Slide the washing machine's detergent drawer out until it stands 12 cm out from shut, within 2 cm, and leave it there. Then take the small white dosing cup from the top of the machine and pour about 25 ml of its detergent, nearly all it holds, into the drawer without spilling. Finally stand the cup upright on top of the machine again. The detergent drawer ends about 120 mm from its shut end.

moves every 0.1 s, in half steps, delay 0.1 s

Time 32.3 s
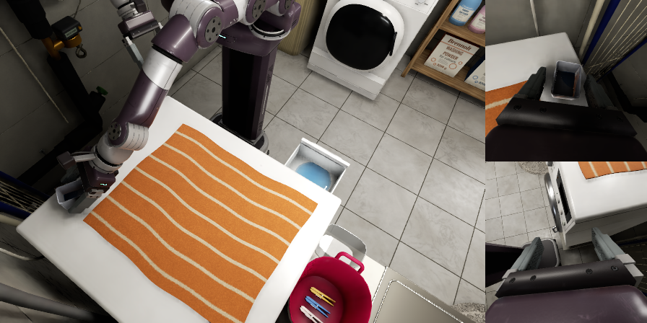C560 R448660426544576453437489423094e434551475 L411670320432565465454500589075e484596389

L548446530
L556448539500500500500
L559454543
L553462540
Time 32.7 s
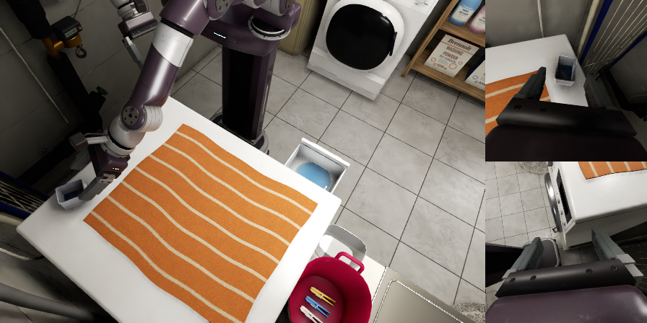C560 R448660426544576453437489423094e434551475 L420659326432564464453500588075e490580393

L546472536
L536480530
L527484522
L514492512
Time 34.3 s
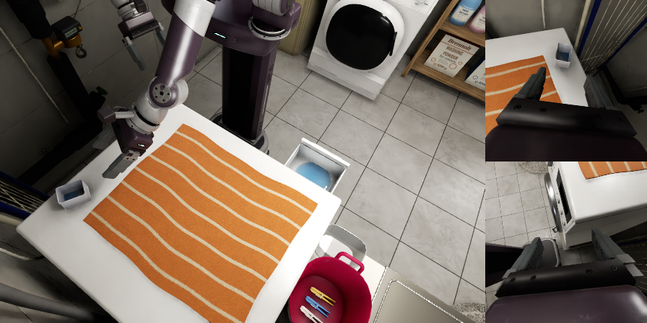C560 R448660426544576453436489424094e434551475 L432652335432564465454500589075e497567399

hold
hold
hold
hold
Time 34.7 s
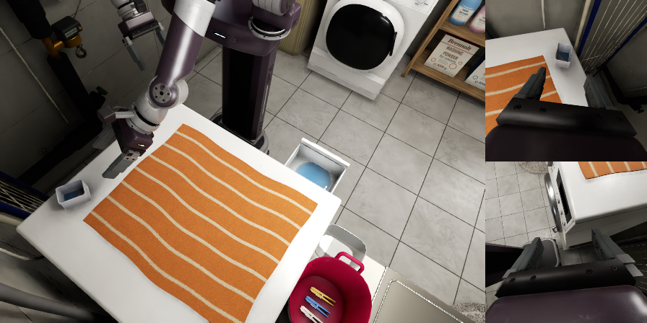C560 R448660426544576453436489424094e434551475 L432652335432564465454500589075e497567399

hold
hold
hold
hold
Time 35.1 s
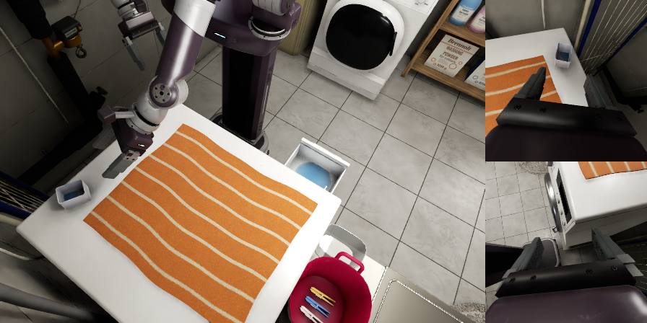C560 R448660426544576453436489424094e434551475 L432652335432564465454500589075e497567399

hold
hold
hold
hold
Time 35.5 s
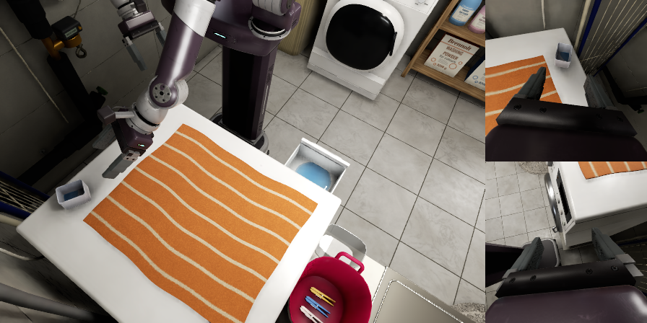C560 R448660426544576453436489424094e434551475 L432652335432564465454500589075e497567399

done
